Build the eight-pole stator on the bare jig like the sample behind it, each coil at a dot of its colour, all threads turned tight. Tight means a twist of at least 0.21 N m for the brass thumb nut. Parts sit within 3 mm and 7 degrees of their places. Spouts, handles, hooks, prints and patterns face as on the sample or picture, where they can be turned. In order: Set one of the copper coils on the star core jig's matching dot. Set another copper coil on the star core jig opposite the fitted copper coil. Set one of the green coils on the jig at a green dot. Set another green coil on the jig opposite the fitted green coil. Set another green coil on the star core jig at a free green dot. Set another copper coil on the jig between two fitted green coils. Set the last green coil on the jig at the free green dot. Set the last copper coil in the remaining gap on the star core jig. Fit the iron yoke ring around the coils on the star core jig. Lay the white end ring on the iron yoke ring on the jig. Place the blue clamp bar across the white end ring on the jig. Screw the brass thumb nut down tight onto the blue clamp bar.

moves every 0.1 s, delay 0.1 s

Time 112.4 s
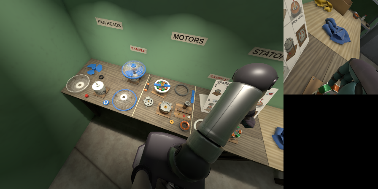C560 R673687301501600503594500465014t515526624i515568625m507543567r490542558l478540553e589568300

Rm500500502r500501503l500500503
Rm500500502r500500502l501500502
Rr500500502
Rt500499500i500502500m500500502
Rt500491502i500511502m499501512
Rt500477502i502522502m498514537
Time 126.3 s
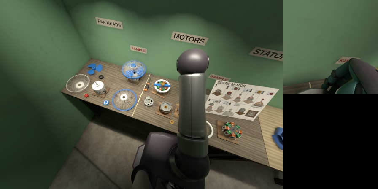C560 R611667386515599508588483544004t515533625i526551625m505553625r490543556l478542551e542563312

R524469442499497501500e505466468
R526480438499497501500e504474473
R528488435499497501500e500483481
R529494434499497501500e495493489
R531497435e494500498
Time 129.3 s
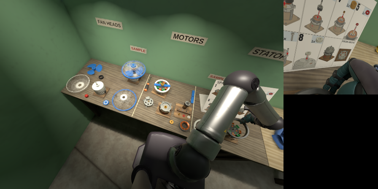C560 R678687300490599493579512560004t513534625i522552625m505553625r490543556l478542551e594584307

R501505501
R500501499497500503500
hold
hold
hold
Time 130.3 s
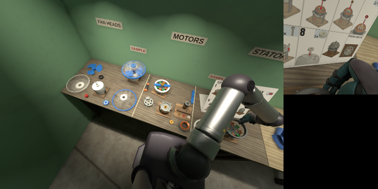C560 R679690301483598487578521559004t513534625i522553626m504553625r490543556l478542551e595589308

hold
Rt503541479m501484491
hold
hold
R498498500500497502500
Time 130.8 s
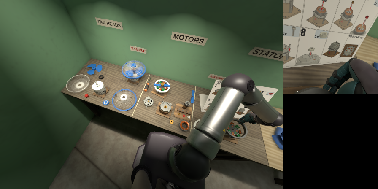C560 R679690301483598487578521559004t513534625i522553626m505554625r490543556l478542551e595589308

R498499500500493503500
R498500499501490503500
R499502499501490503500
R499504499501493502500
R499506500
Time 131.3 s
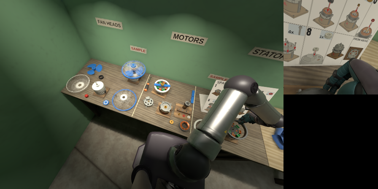C560 R679692301482598487571522567004t512534625i522553625m505554626r490543556l478542551e598589306

R499506501
R500505502
R501504502498500501500
R502503503497500502500
R503504503496500503500m500482490
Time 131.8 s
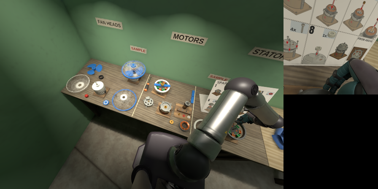C560 R679695302482597487569522569004t511535625i522552625m505555626r490543556l478542551e600592305

R503505503495500504500
R502506502495500505500
R501506502495500505500
R501505501496500504500
R501504500496500503500
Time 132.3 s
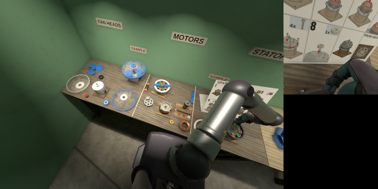C560 R679698303476595482568530567004t510535625i522552625m506555626r490543556l478542551e601597306

R501503500t507541479
R501503500498499501500
hold
hold
Rt508541479i497483492
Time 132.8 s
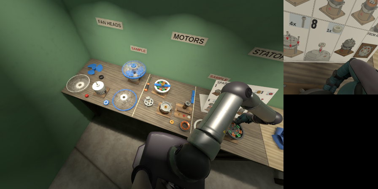C560 R680699303474594479567533566004t510534625i522552625m506555626r490543556l478542551e602599306

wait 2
R500499499
R500496499
R500495500500499501500t509541479m498481489
R499495500500498501500
R499495501500497500500
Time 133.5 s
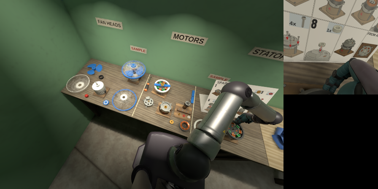C560 R680699303474594479567534567004t511534625i523552625m507555626r490543556l478542551e601599306

R499497501500496500500
R499500501
R499503501
R499503500t509541479
hold
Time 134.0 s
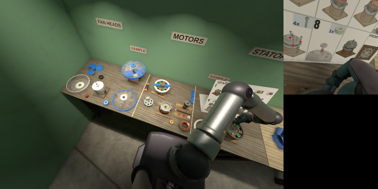C560 R679700303474594478564533569004t511534625i523552625m507555626r490543556l478542551e602599306

hold
hold
R500494499
R499490498
R498486497t511541479m497480488
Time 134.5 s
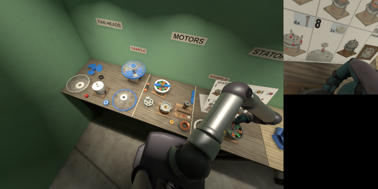C560 R679700303474594478564533569004t511534625i523552625m507555626r490543556l478542551e602600306

R498485497500500499500
R498484496501502498500
R499484495502504497500
R498483495503504497500
R497485495503502497500
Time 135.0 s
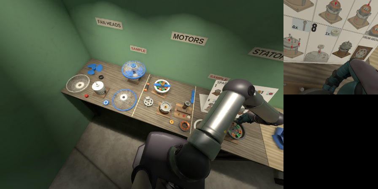C560 R679695302477596482567529568004t512534625i523552625m508555626r490543556l478542551e600595306

R497485497503501497500
R497486498502500497500
R498489499501500498500
hold
hold
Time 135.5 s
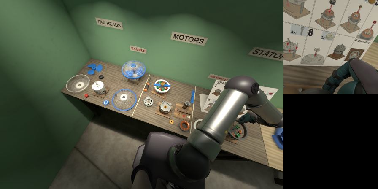C560 R679690301482597486569523569005t512534625i523552625m508555626r490543556l478542551e598589305

Rt511541478m497479487
hold
hold
R498498500497503499500
R498499500495506497500
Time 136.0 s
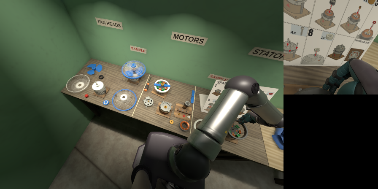C560 R679690301482597486569523569005t513534625i523553626m506555626r490543556l478542551e598589305

R498501500494508496500
R498502500493508496500
R498504500495505497500
R499506500
R500506500
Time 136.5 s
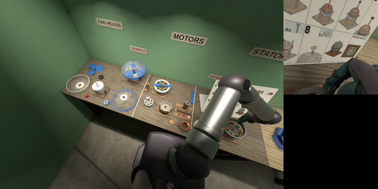C560 R678692301486597481577523560005t515534625i523553626m506555626r490543556l478542551e594590310

R501506501
R501504503499500501500
R502503503498500502500
R502504504497500504500t507541479
R502505504496501505500
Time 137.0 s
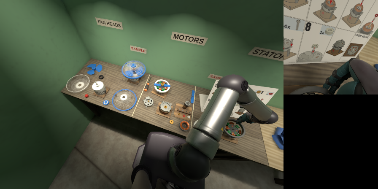C560 R679695302486597480577524560004t516534625i523554626m506554626r490543556l478542551e594593311

R502506503496501506500
R501506502496500505500
R501505502496500505500t506541479m499481488
R500504502497500504500
R500505502
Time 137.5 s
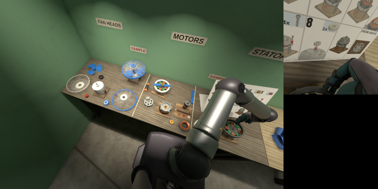C560 R680698302479594475575532558004t516534625i523553626m506553625r490543556l478542551e596599311

R500506501
Rt504541479m499482489
R499503501
R499503501500500501500
hold
hold
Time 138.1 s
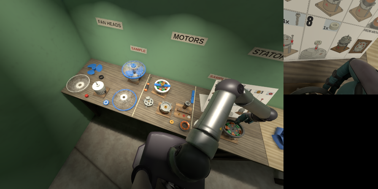C560 R680699303477594473574534557004t516534625i523553626m506552625r490543556l478542551e597601311

R499499501
R499496501t502541479i496483492m499483490
R498496502500499501500
R498496502500498501500
R497496503500497501500i493485493
R497497502500496500500
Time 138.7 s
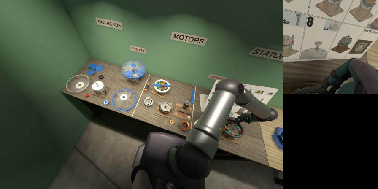C560 R680699303477594473574534558003t516534625i528551625m505552625r490543556l478542551e596600311

R498500501
R499503501
R499503500
hold
hold
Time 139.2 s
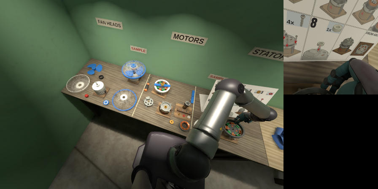C560 R680699303479594473572534560003t515534625i528551625m505552625r490543556l478542551e597600311

R499499500i491484493
R499496500
R500496499500502501500
R501496498500505501500i491483492m499483490
R503496496500507501500
R503497496499507500500
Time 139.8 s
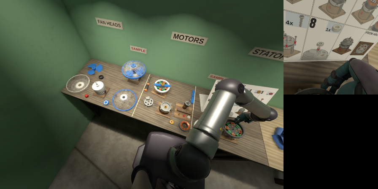C560 R679699303478594474573534559003t515534625i527551626m506553625r490543556l478542551e596600311

R502501497
R500504499
hold
hold
R499499499500500501500
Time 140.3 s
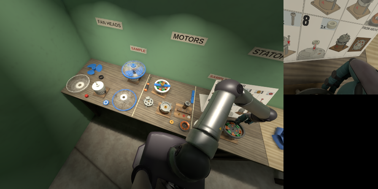C560 R680700302477594475577534554004t514534625i525552626m506554625r490543556l478542551e596601311

hold
hold
R499498500i493482491
R499496499
R498492499
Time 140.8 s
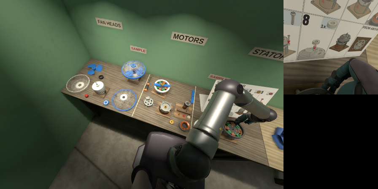C560 R680701302476594475577534554004t514534625i526552626m507554625r490543556l478542551e597602311

R497488498
R497486498500500500500
R497485498501499499500
R495484498502497498500
R494484498502496497500t507541479i493482490
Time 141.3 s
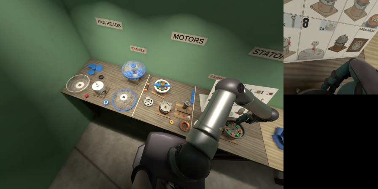C560 R680697302477594476577533555004t513534625i526551626m507554626r490543556l478542551e595599311

R494484497502497497500
R496484497502498496500
R497485498503499496500
R498488498i496481491
R498492499
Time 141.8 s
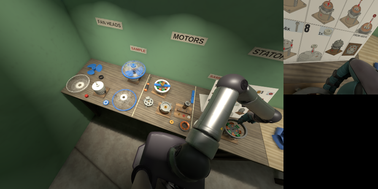C560 R679692301484597479577525559005t514534625i522553626m507554626r490543556l478542551e593592311

hold
hold
hold
R500500499502498503500
R500502498504495505500
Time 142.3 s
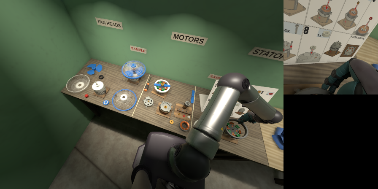C560 R678690301485597481577523560004t514534625i526552625m507554626r490543556l478542551e593590310

R500505498504496504500
R500506498
R499507500501499501500
R500506501
R502504502499500501500
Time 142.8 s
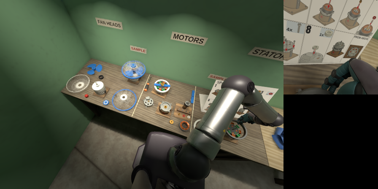C560 R679693301483597485573523564004t514534625i526552625m507554626r490543556l478542551e597591308

R503503503498500502500
R503503504496500504500
R503504504495500505500
R502505503495500505500
R502505502495500505500
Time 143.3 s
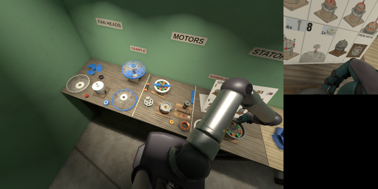C560 R680696302480596482573527563004t514534625i526551625m507554626r490543556l478542551e598595308

R501504501496500505500
R501504501496500504500
R501503500
R500503500
hold
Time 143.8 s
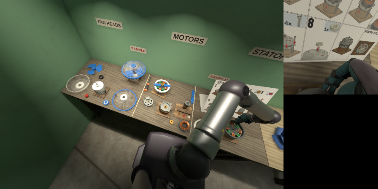C560 R680700302474594478571534562004t514534625i526551625m507554626r490543556l478542551e599600308

hold
hold
Rt507542479i493481491
hold
hold
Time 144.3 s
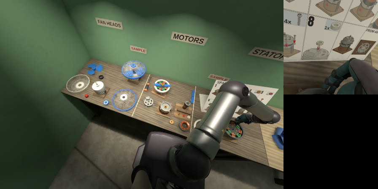C560 R680700302474594477571534562004t514534625i525552625m507554626r490543556l478542551e600600308

R499500500
R499504499
R499506499500500500500
R499505499501500499500
R498503499502500498500
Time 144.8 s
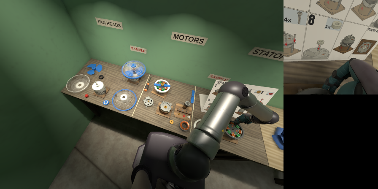C560 R680702302474594478571534562004t514534625i524552626m507554626r490543556l478542551e600601308

R498502499502500497500
hold
hold
R499498499m497480488
hold
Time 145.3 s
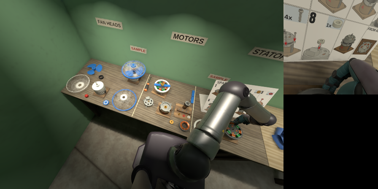C560 R680704302478595481572530563004t513535625i524552626m507554626r490543556l478542551e600601308

hold
R499499499500500499500t504522492i497490496m498490495
Rt499500500i499500500m499500500
R498499499t500498500i500502500m500502500
Rt500496500i500505500m501504500
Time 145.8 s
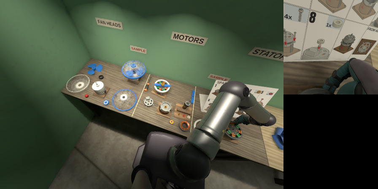C560 R680704302479596481572529563005t513534625i523553626m507555626r490543556l478542551e600600308

Rt501495499i501512500m500508499r500499502l500499501
Rt501496499i500509499m499506499r500496504l501498505
Rt502497499i500504499m499503499r500499505l500499503
Ri500499500r500499503l501499505
R499497499m500499500r500500502l501499504
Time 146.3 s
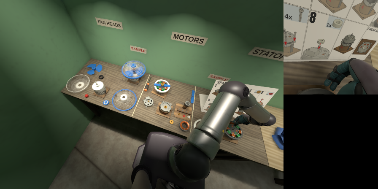C560 R680704302478596481572529563016t514531624i524563625m506562625r490540560l478540554e600600308

R499493499t502497501i500499500r500500502
R499488500501500500500r500500502l500499502
R498483500r500500502l500500502
R498476499503500497500r500500502
R497468498508500491500t502498501r500500502
